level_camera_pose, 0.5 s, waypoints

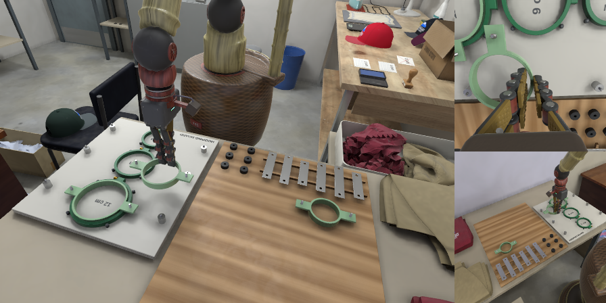R -134 460 523, 0 100 -1, 30 1 95, 10. Base. Camera 559, 3 64 77, 100 -4 0
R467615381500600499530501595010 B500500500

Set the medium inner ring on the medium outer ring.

R443619403500600500530500596000
